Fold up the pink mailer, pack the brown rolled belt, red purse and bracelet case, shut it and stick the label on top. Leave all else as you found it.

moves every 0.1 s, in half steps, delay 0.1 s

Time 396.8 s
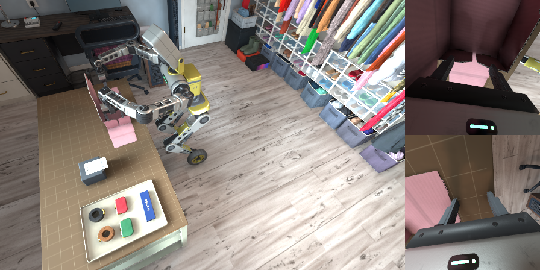C552 R324776578500600500455500589065e380716623 L374757475499600500591500542080e436703437

hold
R506502488
R513500481
R509494484
R505484488498500500503
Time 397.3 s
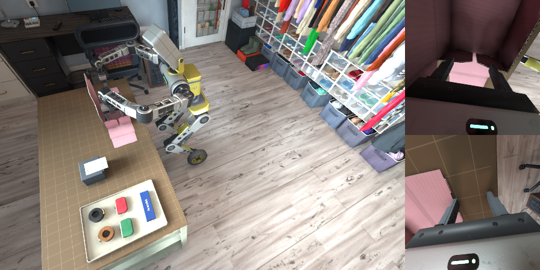C552 R325776577499600501455499590064e380716623 L374757475499600500591501542080e436703437

R505470486498500498503
R507460482
R509456476
R511456470
R516458463
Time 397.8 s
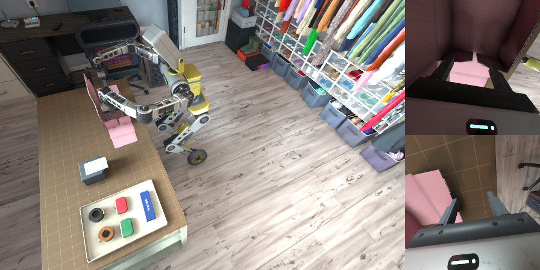C552 R327766574500600501456499590066e379712622 L375757475499600499591501542080e436703436

R520466455496500498500
R526488445484498493500
R529512435471498487500
R529524437467500483500
R526516443465500483500
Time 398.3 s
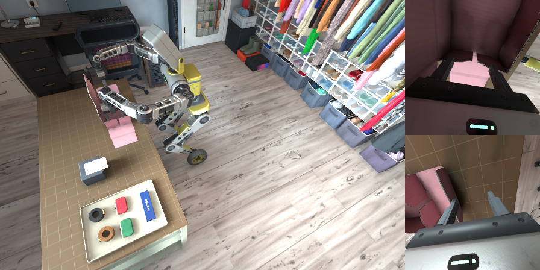C552 R333763560508598483456518588067e379713621 L375757475499600500591501542080e436703436

R526498447465500483500
R526480449467500483500
R526476445467500483500e498508500
R529480439469500485500e498506500
R527486435478502495500
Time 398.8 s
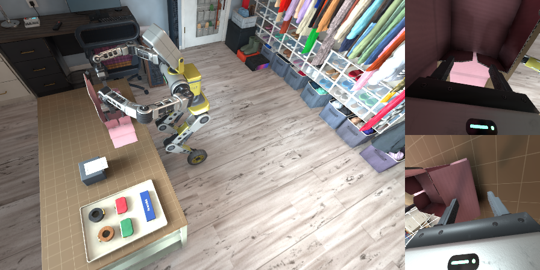C552 R342759544522585452462553576067e379717622 L375757475499600499591501542080e436703436

R525488435488506505500
R521488435491510514500
R519488435493512518500
R517492439499514522500
R514498445507512526500
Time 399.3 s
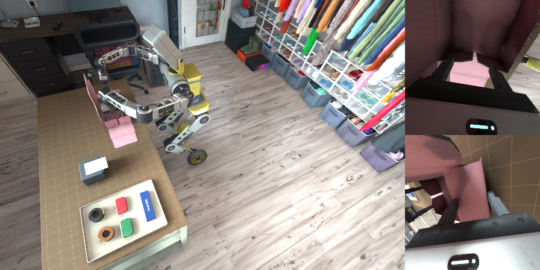C552 R347755528506584446462552577068e378716620 L375757475499600499591501542080e436703436

R508514462517508527500
R501528480525506525500
R494536494529504523500e488480463
R494538500529502523497e489480466
R492536504529502525500
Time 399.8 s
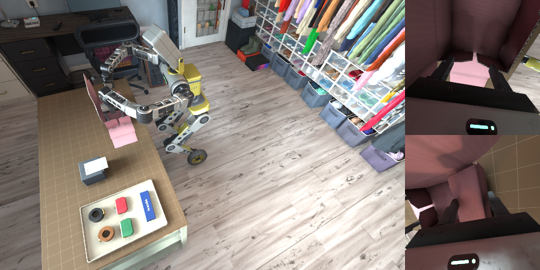C552 R348762523483592466457524587064e375711611 L375757475499600500591501542080e436703436

R490534510529502523492
R490532512523502517500
R489532516520500511464
R491528514
R491522514504500500481
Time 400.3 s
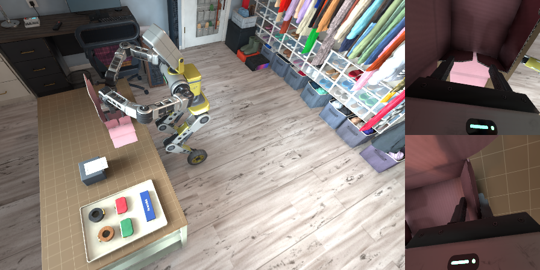C552 R346769525469594484455500589022e373710605 L375757475499600500591501542081e436703436

R494524512
R496522504500500498496
R496526504
R498530502
R498540502
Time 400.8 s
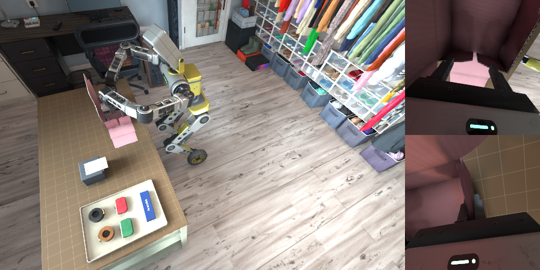C552 R345770527468593484455500589009e373711606 L375757475499600500591501542081e436703436

R498548502
R500550502502500496496
R500548502
R500552504502500496509
R500554504
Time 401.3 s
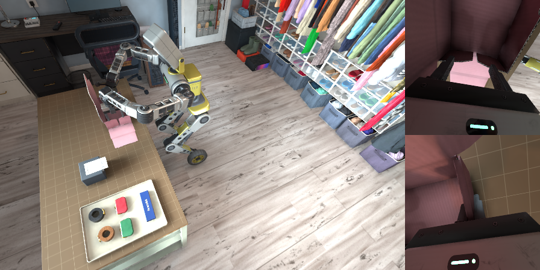C552 R345773527467593484455500589009e373712606 L375757475498600500591502542080e436703436

hold
hold
R498534502
R498526502
R498524502
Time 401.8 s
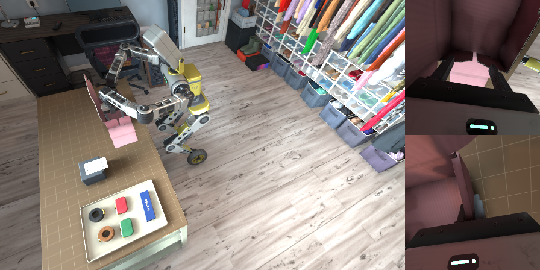C552 R345774527469594485455499589010e373712605 L375757475499600500591501542080e436703436

R498524502498500500500
hold
hold
L510498490500496498500
L519476481500484498497
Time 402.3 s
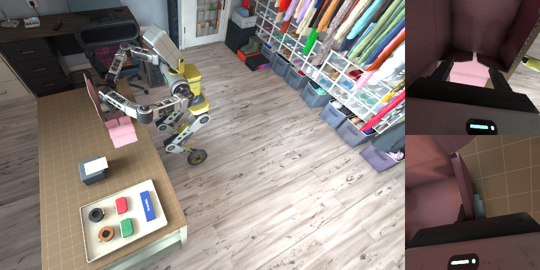C552 R345774527470594484455500589010e373712606 L376756474500600500590500543081e437703436

L526472463500462500500
L530484449500442500497
L530498441500432500500e546492464
L530504441500432500497e545494466
L530506443502432498500e545500468
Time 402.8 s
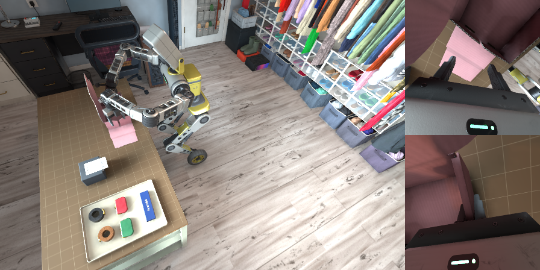C552 R345774527470594485455500589010e373712606 L385753459499600500551501586071e448700427

L530508443502430498497e547500470
L530508443500430498500
L530510441500432498500
L533516433500432500500
L535526425500434500500
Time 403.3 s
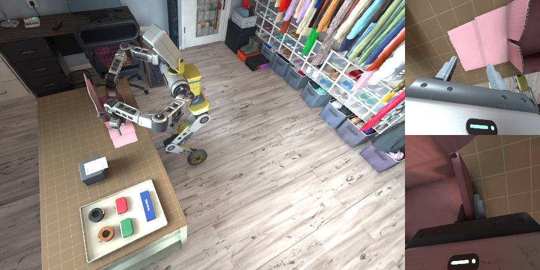C552 R345774527470594484455500589010e373712606 L393755444499600500494500600068e461702419

L535538421500444498500
L533546423500454498497e551520480
L527552435500466500497e541516486
L520556453500478500500
L509554474498488500500
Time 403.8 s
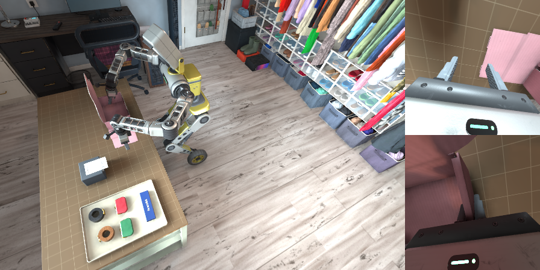C552 R345774527470594485455500589010e373712606 L402767426499600501456499590065e473707414

L502548490
L498538498
L498530500
L498518502
hold
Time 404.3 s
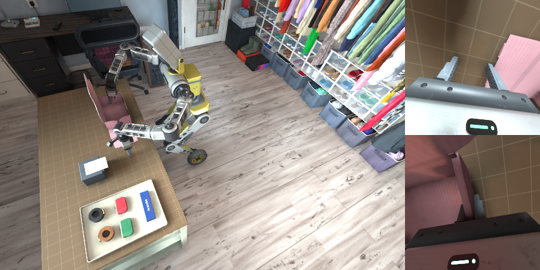C552 R345774527470594485455500589010e373712606 L402776425499600500454500589065e473711414

hold
hold
L488502511
L481502519500504498500
L485496515
L492486510
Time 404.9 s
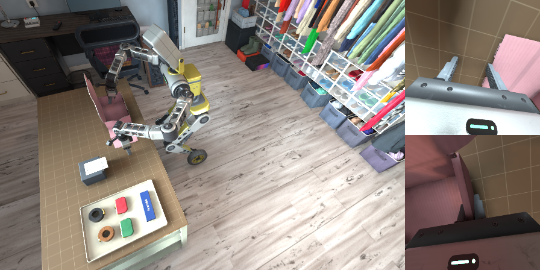C552 R345774527470594485455500589010e373712606 L400776427500600499455501590064e470711415

L492472512
L489462516
L487456523
L485456529504500502503e490480506
L480460537e482476509
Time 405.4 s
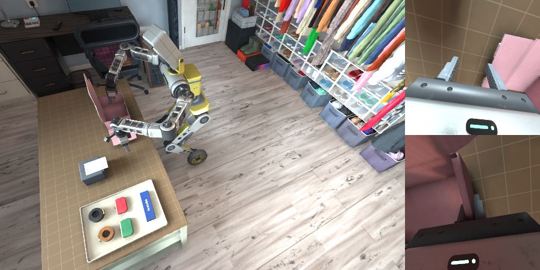C552 R345774527470594485455500589010e373712606 L399767429501600499455502589065e469707415

L476468545504502502500
L472490555516502509500
L467512563529502513500
L469526561535502515500
L470516557535500517500
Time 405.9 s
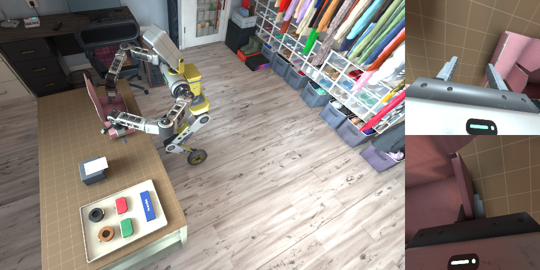C552 R345774527470594485455500589010e373712606 L392763443491598517457481588067e466708416

L472498553533500517500
L474480551533500515500
L472476555533500515500
L470480559531500517500e498508500
L465484561517498515500e490498504
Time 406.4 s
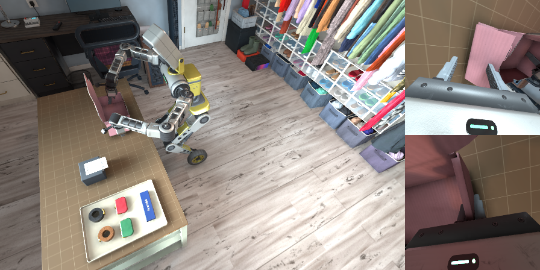C552 R345774527470594485455500589010e373712606 L385759457478587543461451578067e467712415

L464488559503494512500
L460488558495490514500
L458488554489488518500
L460492550481486515500
L464500545474488509500
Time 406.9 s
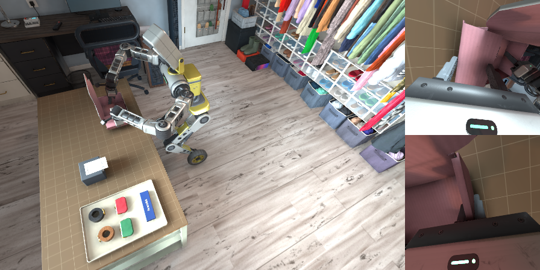C552 R345774527470594485455500589010e373712606 L376755472462583540463447576067e459708419

L475516529468492501500
L486530511466494495500
L492536500464496492500e455474534
L494536496462498490497e454474538
L496536490462498490500e458476538
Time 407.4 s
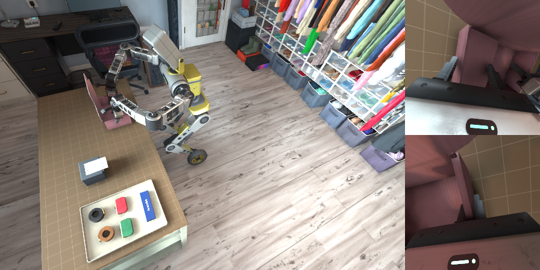C552 R345774527470594485455500589010e373712606 L371761477463593507458477587066e446701428

L499536486464498492490e463488534
L501532486472498493500e471494527
L505532484480498491465
L507528484490500494500
L505524486498500498480
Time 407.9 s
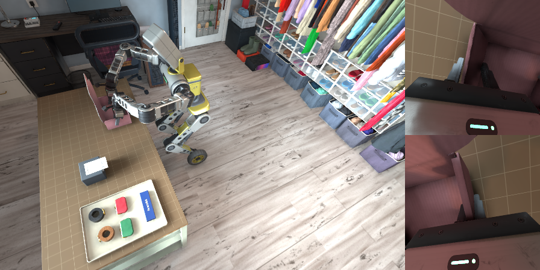C552 R345774527470594485455500589010e373712606 L372768474468594485456499590022e440699434

L504526490500500498500
L500524498
L500528498
L500532498
L500536500502500496497
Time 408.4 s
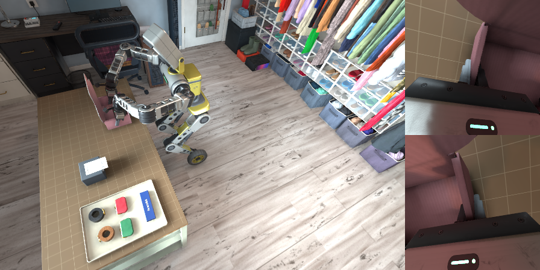C552 R345774527470594485455500589010e373712606 L372771472468593484455500590010e440700433

L500540500
L500550500
L500556500502502496500
L502550500
L502550502
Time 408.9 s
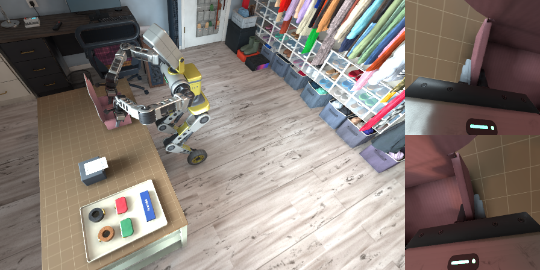C552 R345774527470594485455500589010e373712605 L372773472467593483455500590009e439702433

L502550502
R498522500 L502546502
R502512500 L502528502
R504502498 L502510502
R504498498 L502506502
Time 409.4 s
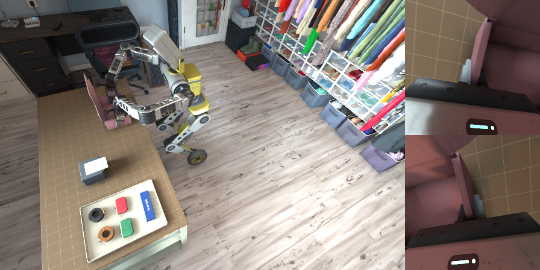C552 R345774527470594485455500589010e373712606 L372773472468593484455500590009e440702433

L500504502e500494502
R502500498498500502500
hold
hold
hold
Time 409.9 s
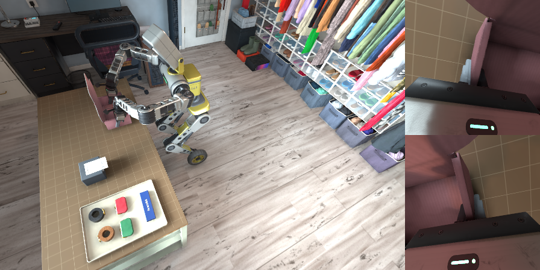C552 R345774527470594486456500590010e373712606 L372773472468593484456500590009e440701433

L500506502
L500510502
L500514502
L502520500
R500500496 L502528500
L502534500
L502540500
L502546500
L502548500
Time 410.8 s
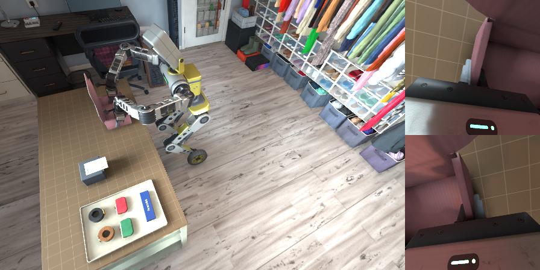C552 R345774527470594486456500590010e373712605 L372773472468593484456500590009e440701433

hold
L502546500
L502526500
L502508500
L502504502
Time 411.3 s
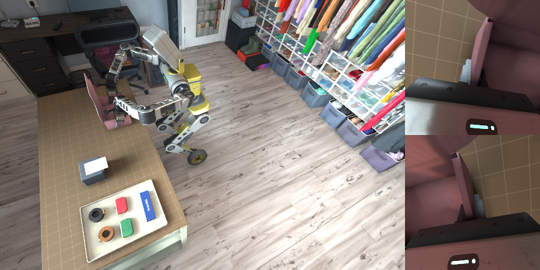C552 R345774527470594486456500590010e373712606 L372773472468594484456500590009e440701433

hold
hold
L500502502502500498505
hold
hold
hold
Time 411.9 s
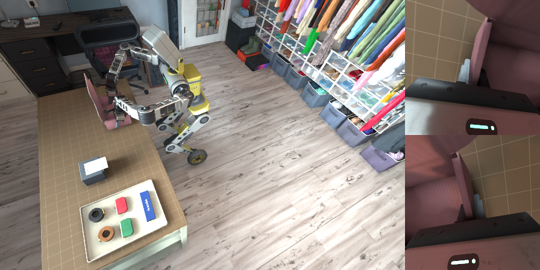C552 R345774527470594485456500590010e373712606 L372773472469594485456500590014e440701433

hold
hold
L500504500500500500497
L500506500500500500496
L500508500
L500510500500500500497
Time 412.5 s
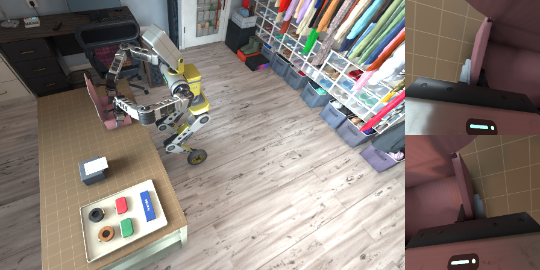C552 R345774527470594485456500590010e373712606 L372773472469594485456500590010e440701433

L500512500
L500514502
hold
hold
L500514502500500500505
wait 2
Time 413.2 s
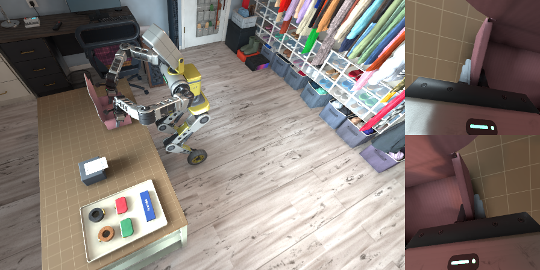C552 R345774527470594485456500590010e373712606 L372773472469594485456500590014e440702433

L500510500
hold
hold
L500510500500500502496
L500512500
L500514500
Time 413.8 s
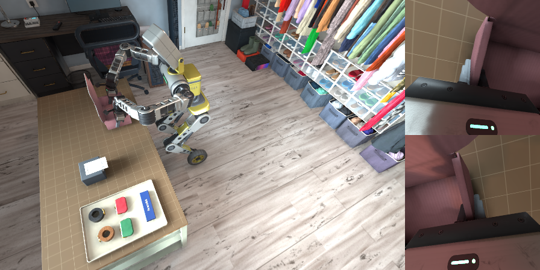C552 R345774527470594485456500590010e373712606 L372773472469594485456500590010e440702433

L500516500
L500520500
L500526500
L500532500
L500538500
L500540500
hold
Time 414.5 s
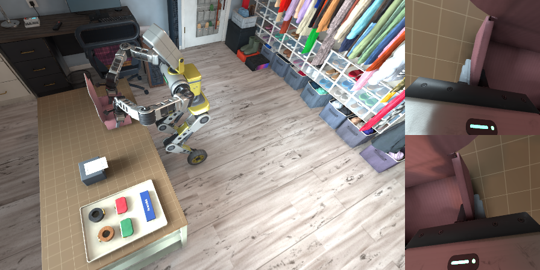C552 R345774527470594486456500590010e373712606 L372774472469594485456500590010e440703433

L500528500e494502506
L500510500e498494504
L500500500
L498500500
hold
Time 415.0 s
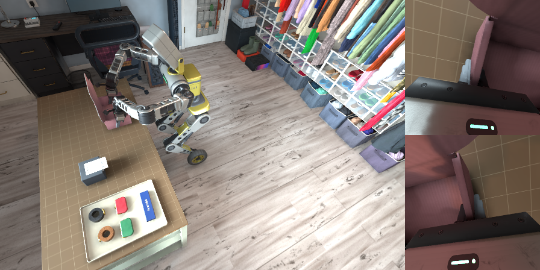C552 R345774527470594485456500590010e373712606 L373773472470594485456500590010e440701433

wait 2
L498508500
L498514500
R500500498 L500518500
L500520498
hold
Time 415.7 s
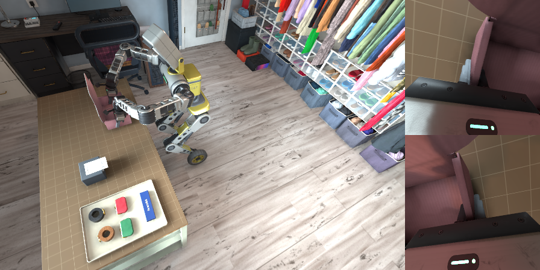C552 R345774527470594485456500590010e373712606 L372774472469594485456500590010e440701433

L502520496
R498500500
L502520496
L502522494e496502500
L502524494
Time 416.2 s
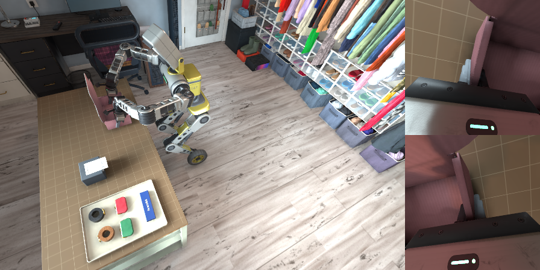C552 R345774527470594485456500590010e373711606 L372774472469594485456500590010e440701433

R498502500 L502528494
L502532496
L502536494
L502538496
hold
